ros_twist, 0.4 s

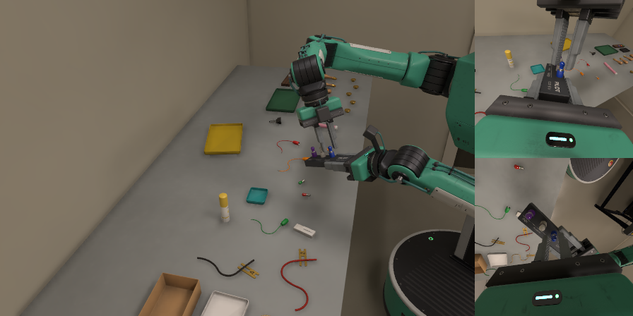R 622 -197 244, -5 39 -92, -90 39 21, 19. L 628 -165 211, 14 -92 -37, -99 -15 0, 43. Camera 1309 458 832, -43 -71 -55, -83 55 -7

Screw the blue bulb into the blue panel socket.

right_twist: {linear: {x: 0.000, y: -0.002, z: 0.000}, angular: {x: 0.10, y: -0.83, z: 1.97}}
right_gripper: {position: 0.019}
left_twist: {linear: {x: 0.000, y: 0.000, z: 0.000}, angular: {x: 0.00, y: 0.00, z: 0.00}}
left_gripper: {position: 0.033}
